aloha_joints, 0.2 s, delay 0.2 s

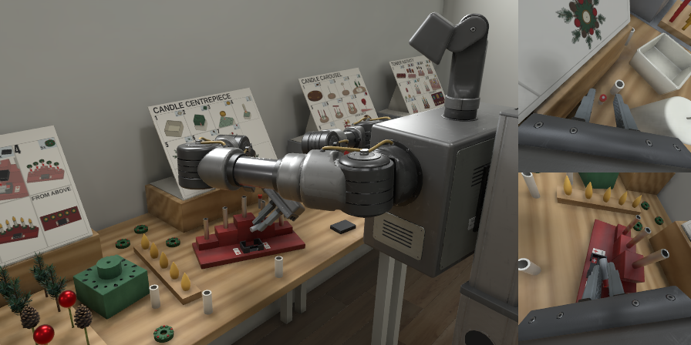R joints 77 -6 -85 100 -58 -39 77, 453 216 867, 34 63 -70, 89 2 45, 13. L joints 86 27 -96 86 -37 -4 -90, 674 55 856, 40 -58 -71, -83 -56 0, 34. Torso joints 636. Base. Camera -416 854 1432, 75 -55 -36, -60 -80 -2
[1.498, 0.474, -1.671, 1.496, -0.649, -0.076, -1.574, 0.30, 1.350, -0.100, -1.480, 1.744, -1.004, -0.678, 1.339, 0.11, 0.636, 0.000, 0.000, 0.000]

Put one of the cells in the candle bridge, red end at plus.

[1.498, 0.473, -1.671, 1.496, -0.649, -0.076, -1.574, 0.30, 1.288, -0.155, -1.448, 1.660, -0.996, -0.768, 1.592, 0.00, 0.636, 0.000, 0.000, 0.000]
